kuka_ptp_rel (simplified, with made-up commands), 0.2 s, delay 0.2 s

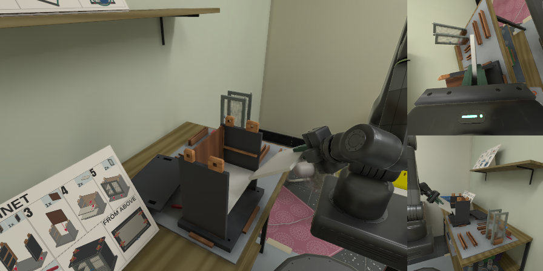R joints -90 9 134 -39 83 49, 250 106 234, 62 -55 -56, -57 18 -80, 8. Torso joints 439. Base. Camera 179 752 614, 46 -75 -48, -86 -51 -2

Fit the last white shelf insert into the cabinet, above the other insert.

PTP_REL {A1 -3.07, A2 6.05, A3 -0.54, A4 -1.66, A5 1.35, A6 11.39}
GRIP(0.3)
